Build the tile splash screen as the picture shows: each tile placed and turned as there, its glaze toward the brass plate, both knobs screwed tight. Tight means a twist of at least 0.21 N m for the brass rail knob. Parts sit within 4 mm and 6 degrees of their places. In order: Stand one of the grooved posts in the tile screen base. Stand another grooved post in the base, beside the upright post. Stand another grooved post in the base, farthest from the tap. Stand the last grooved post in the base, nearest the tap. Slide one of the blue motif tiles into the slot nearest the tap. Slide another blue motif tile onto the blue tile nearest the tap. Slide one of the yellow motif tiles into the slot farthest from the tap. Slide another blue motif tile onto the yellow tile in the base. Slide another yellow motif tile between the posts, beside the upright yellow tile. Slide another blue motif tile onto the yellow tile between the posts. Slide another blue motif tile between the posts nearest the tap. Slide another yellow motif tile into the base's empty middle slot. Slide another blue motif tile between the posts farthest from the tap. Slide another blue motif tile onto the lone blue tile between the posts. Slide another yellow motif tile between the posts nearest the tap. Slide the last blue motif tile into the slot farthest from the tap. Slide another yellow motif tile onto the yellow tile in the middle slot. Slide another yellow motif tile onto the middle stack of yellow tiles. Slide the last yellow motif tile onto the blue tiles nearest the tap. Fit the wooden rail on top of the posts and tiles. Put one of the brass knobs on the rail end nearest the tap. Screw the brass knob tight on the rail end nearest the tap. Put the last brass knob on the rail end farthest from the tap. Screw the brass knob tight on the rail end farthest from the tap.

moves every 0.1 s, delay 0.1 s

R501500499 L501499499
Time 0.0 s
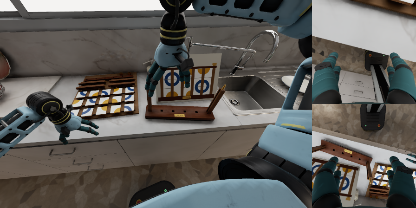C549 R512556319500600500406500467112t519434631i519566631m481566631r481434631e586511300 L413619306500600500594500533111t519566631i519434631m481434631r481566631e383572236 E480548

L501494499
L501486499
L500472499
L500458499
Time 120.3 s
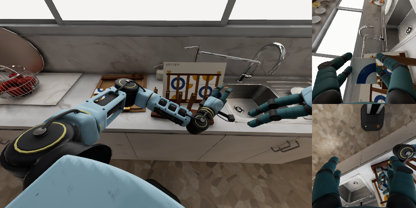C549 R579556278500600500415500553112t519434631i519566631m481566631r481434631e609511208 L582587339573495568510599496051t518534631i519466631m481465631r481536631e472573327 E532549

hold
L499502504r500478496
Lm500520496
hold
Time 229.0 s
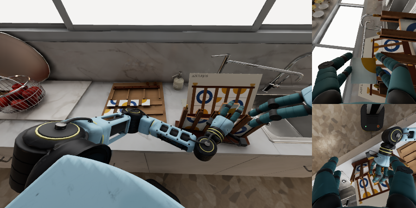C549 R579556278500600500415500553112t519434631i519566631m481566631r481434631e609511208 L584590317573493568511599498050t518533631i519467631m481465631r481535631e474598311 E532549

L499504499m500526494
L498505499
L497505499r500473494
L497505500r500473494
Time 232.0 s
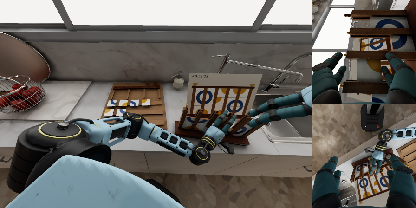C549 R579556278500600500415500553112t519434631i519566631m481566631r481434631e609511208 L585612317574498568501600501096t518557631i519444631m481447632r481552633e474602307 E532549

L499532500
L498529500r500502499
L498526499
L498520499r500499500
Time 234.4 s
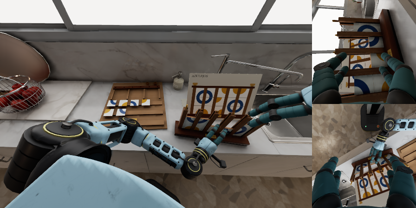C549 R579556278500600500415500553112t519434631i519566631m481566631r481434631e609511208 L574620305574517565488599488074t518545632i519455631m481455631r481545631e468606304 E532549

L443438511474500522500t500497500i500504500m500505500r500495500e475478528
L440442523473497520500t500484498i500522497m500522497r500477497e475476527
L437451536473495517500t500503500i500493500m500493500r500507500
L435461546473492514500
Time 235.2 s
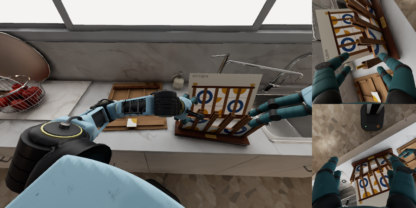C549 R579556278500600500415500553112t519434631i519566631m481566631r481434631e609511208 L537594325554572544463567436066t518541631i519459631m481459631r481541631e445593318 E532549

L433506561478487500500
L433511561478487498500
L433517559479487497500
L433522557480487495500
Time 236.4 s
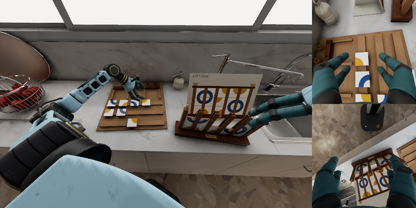C549 R579556278500600500415500553112t519434631i519566631m481566631r481434631e610511208 L476619375558581509499512401066t518541631i519458631m481459631r481541631e407582304 E532549

L470534513491496496500
L481528507493497497500
L490518502
L496509500498499500500
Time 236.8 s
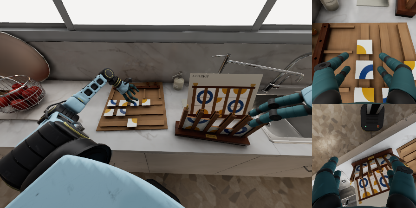C549 R579556278500600500415500553112t519434631i519566631m481566631r481434631e610511208 L467630380562578503503501400066t518541631i519458631m481459631r481541631e410586304 E532549

hold
hold
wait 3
L501499498
L502499497
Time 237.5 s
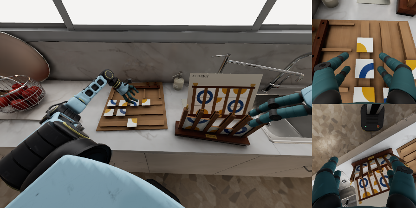C549 R579556278500600500415500553112t519434631i519566631m481566631r481434631e610511208 L466631380562578502504500400066t518541631i519458631m481459631r481541631e411586305 E532549

hold
hold
hold
L502507498500501500500
L503515498
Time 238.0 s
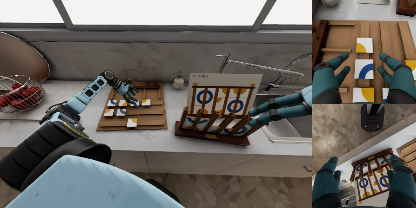C549 R579556278500600500415500553112t519434631i519566631m481566631r481434631e610511208 L466631380562579503504500400066t518541631i519458631m481459631r481541631e411587305 E532549

L503522498
L502525499
L501522499
L500518498
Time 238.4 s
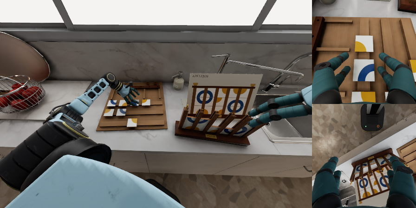C549 R579556278500600500415500553112t519434631i519566631m481566631r481434631e610511208 L467637380562578502503500400066t518541631i519458631m481459631r481541631e413589305 E532549

L500511498
hold
hold
hold
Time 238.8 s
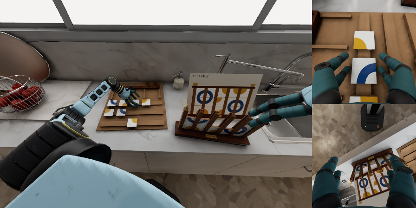C549 R579556278500600500415500553112t519434631i519566631m481566631r481434631e610511208 L467642380562578502503500400066t518541631i519458631m481459631r481541631e414590304 E532549

hold
Lt500495500i500505500m500505500r500495500
hold
Lt500495500i500505500
Lt500496500i500505500m500505500r500495500
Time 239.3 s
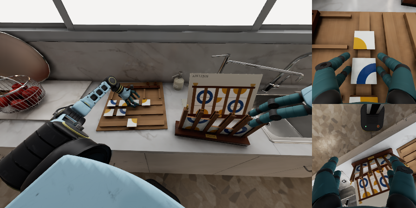C549 R579556278500600500415500553112t519434631i519566631m481566631r481434631e610511208 L467642380562579502503500400059t518537631i519462631m481462631r481538631e414590304 E532549

Lt500496499i500506499m500506499r500494499
Lt500488498i500519497m500520497r500480497
Lt500480495i500531492m500533491r500467491
Lt500502501i500497501m500502500r500498500
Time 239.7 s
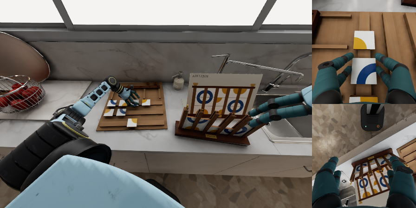C549 R579556278500600500415500553112t519434631i519566631m481566631r481434631e610511208 L467642380562579502503500400038t518528630i519474630m481465631r481535631e414590304 E532549

Lm500502500r500498500
Lm500503500r500497500
hold
Lm500505499r500495500
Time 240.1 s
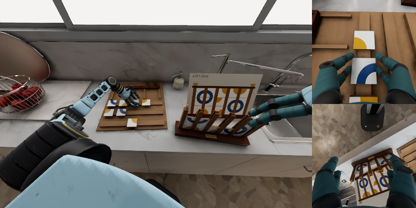C549 R579556278500600500415500553112t519434631i519566631m481566631r481434631e610511208 L467642380562579502503500400048t518533631i519468631m481463631r481536631e414590304 E532549

L500496499
L500491499m500506499r500494500
L500483499
L500477498m500507500r500493499
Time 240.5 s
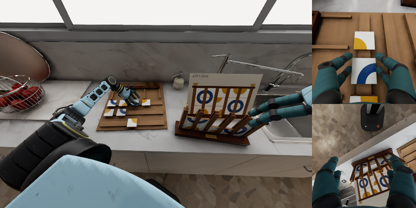C549 R579556278500600500415500553112t519434631i519566631m481566631r481434631e610511208 L467641380562579502503500400050t518533631i519467631m481464631r481536631e414590304 E532549

L500477498r500492499
Lm500508500
Lm500508499r500492499
Lm500509499r500491499
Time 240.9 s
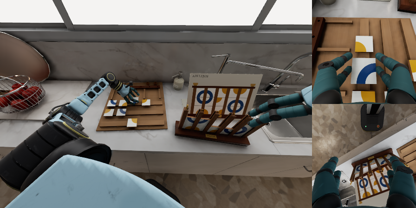C549 R579556278500600500415500553112t519434631i519566631m481566631r481434631e610511208 L467635380562579502503500400050t518533631i519467631m481464631r481536631e412588305 E532549

hold
Lm500510499
L502497498r500490499
L511492495503500501500m500511499
L522486491506500501500m500511498r500489498
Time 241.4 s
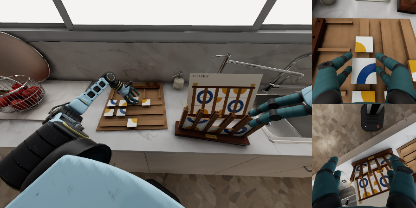C549 R579556278500600500415500553112t519434631i519566631m481566631r481434631e610511208 L467634380562579502503500400050t518533631i519467631m481464631r481536631e412588305 E532549

L537477487510500502500
L548468485512499502500m500512498r500488498
L559458483516499503500
L565449482518499503500m500513498r500488498
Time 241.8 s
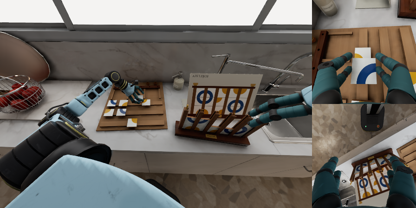C549 R579556278500600500415500553112t519434631i519566631m481566631r481434631e610511208 L478628377560580510503510401050t518533631i519467631m481464631r481536631e411588303 E532549

L568443480521500504500r500487498
L568438478523501503500
L567436476525502503500m500514498r500486498
L565435473527502502500
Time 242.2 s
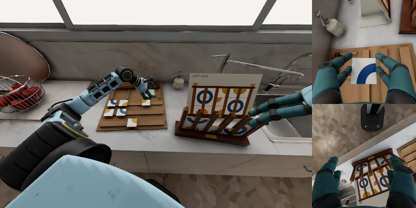C549 R579556278500600500415500553112t519434631i519566631m481566631r481434631e610511208 L499611371556578528502532405050t518533631i519467631m481464631r481536631e412586306 E532549

L563436470529503501500
L562437466530504500500m500515498r500485498
L561440460532505499500
L560444454533506498500r500484498
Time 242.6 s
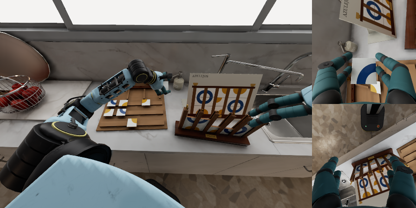C549 R579556278500600500415500553112t519434631i519566631m481566631r481434631e610511208 L519591363555567549498560420050t518533631i519466631m481465631r481536631e421587313 E532549

L559453447534507496500m500516498
L559462440535508494500
L558475434535509493500m500516497r500483497
L557488430534508491500m500516497
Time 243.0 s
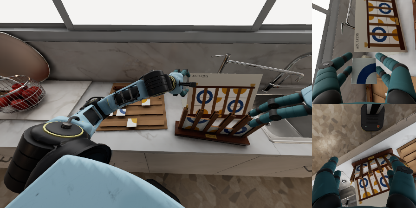C549 R579556278500600500415500553112t519434631i519566631m481566631r481434631e609511208 L538576347561544566496585447050t518533631i519466631m481465631r481536631e437591318 E532549

L555504428531508490500m500517497r500482497e541527484
L552517430529507489500e536527478
L547527438525507490500r500481497e528525477
L541533449521506491500e522522477
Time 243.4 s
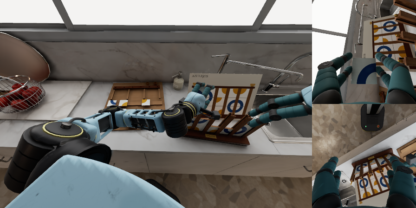C549 R579556278500600500415500553112t519434631i519566631m481566631r481434631e609511208 L556577326569514571503598479050t518533631i519466631m481465631r481536631e452599314 E532549

L531533468517505493500m500518497
L522531486512504495500r500480497
L513525504r500480496
L507520514504501499500r500479496
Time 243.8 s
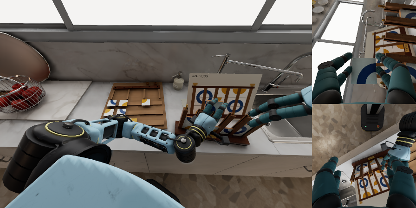C549 R579556278500600500415500553112t519434631i519566631m481566631r481434631e609511209 L566586316573495568510599496050t518533631i519466631m481465631r481536631e457605308 E532549

L503512514
Lm500519496
Lr500478496
hold
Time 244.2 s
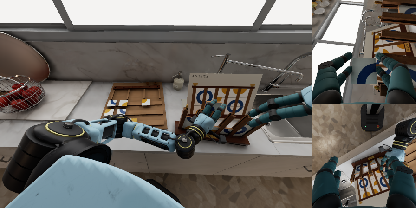C549 R579556278500600500415500553112t519434631i519566631m481566631r481434631e609511208 L568590319573493568511599499050t518533631i519466631m481465631r481536631e457605308 E532549

Lm500520496r500478495
Lr500477495
hold
L498500500
L497500500m500521496r500476495
hold
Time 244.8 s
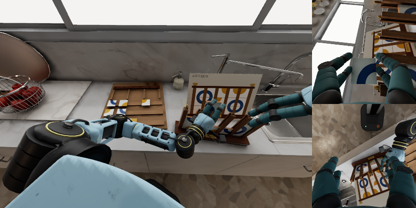C549 R579556278500600500415500553112t519434631i519566631m481566631r481434631e609511208 L568590319573493568511599498050t518533631i519466631m481465631r481535631e456605308 E532549

hold
hold
Lm500522495r500475494
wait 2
L499500500r500474494
L499502499m500523495
L499504499
L499505499
